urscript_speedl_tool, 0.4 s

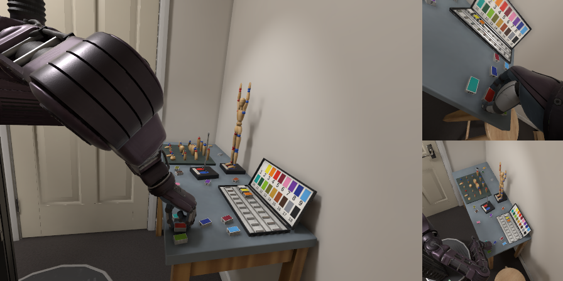R -39 331 441, 0 100 0, 99 0 17, 19, tips 13 17 105, 13 61 105, 6 37 62, -8 34 56, -18 33 50. Base. Camera 345, 3 22 97, 99 -12 0

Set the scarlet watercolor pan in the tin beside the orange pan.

speedl(in_tool([0.000, -0.001, -0.018, 0.00, 0.00, 0.00]), a=5)
rq_move(251)
set_thumb([0.000, 0.008, 0.000])
set_index([0.000, -0.011, 0.000])
set_middle([0.000, 0.000, 0.000])
set_ring([0.000, 0.000, 0.000])
set_little([0.000, 0.000, 0.000])
set_base([0.000, 0.000, 0.000])
